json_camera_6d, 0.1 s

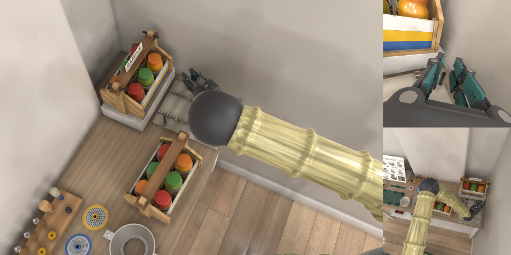R -6 -187 1352, -51 -54 66, 84 -47 27, 22. Camera 2003, 4 -43 -90
{"arm": {"position": [-0.006, -0.187, 1.352], "rotation": [-0.164, -0.698, -0.697, 0.842, -0.467, 0.270], "gripper": 0.022}}

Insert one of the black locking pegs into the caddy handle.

{"arm": {"position": [-0.007, -0.183, 1.355], "rotation": [-0.165, -0.698, -0.697, 0.842, -0.468, 0.270], "gripper": 0.022}}
